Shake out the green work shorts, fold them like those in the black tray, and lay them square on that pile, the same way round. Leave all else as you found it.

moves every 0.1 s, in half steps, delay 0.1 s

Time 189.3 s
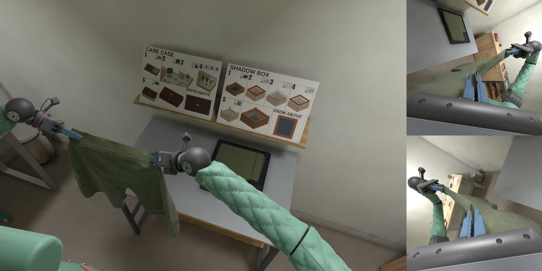C550 R459687381427555541568566532003e586661267 L390687405583555487534434434004e235713383

hold
hold
hold
hold
hold
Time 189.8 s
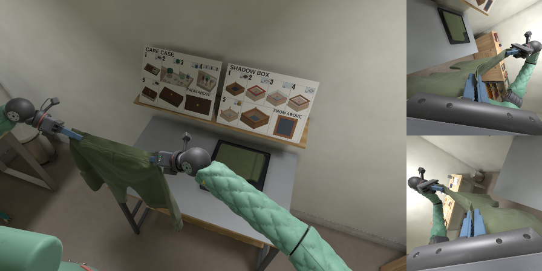C550 R459687381427555541568566532003e586661267 L390687405583555487534434434004e235713383

hold
hold
hold
hold
hold
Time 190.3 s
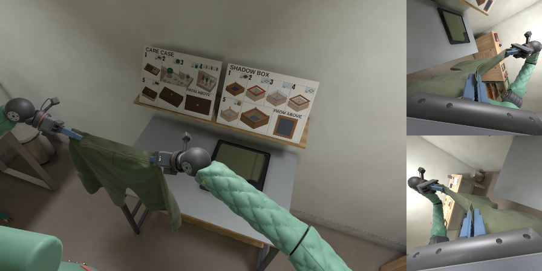C550 R459687381427555541568566532003e586661267 L390687405583555487534434434004e235713383

hold
hold
hold
hold
hold
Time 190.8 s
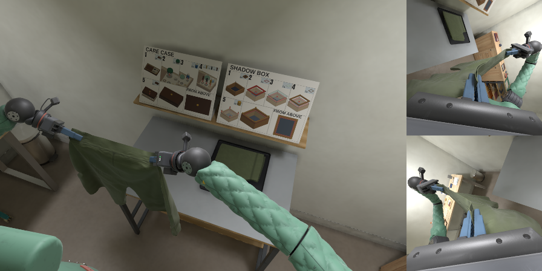C550 R459687381427555541568566532003e586661267 L390687405583555487534434434004e235713383

hold
hold
hold
hold
R502500496 L498498498
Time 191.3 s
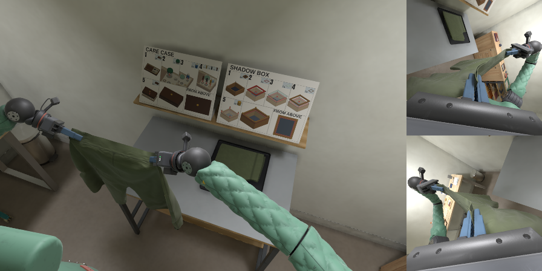C550 R459687381427555541568566532003e586661267 L390687405583555487534434434004e235713383

R502508496e500510508 L498508498e504514504
R502522494e500524506 L496520498e504528504
R502534494e500538506 L496532498e504542504
R502544496e500546508 L498542498e504548504
R504552496e502550508 L498550498e502550502
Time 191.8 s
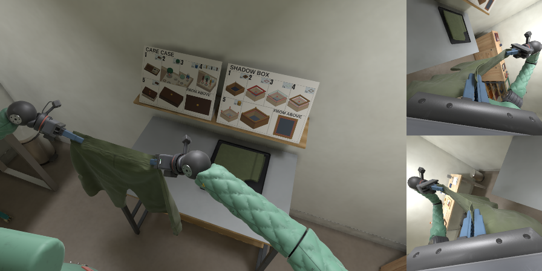C550 R459694381427555541568566532003e586667267 L390695405583555487534434434004e235719382

R504548496e502548508 L498546498e502548502
R502540496e500544508 L496538498e504546504
R502540494e500544508 L496538498e504548506
R502540494e500544506 L496538498e504546504
R502540496e500544508 L498538498e504546506
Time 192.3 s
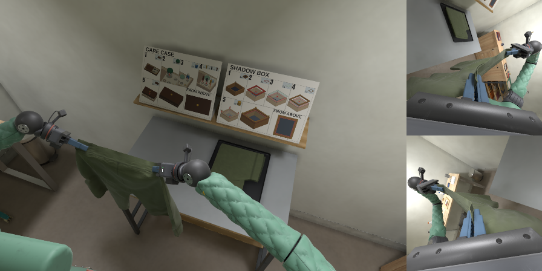C550 R459705381427555541568566532003e586678267 L390706405583555487534434434004e235731382

R502536496e500544508 L498536500e506546506
R502538496e500542508 L498536500e504546506
R504538496e500542506 L496534498e504544504
R502540496e500542506 L496536498e504544504
R502536496e500544506 L498536498e504546506
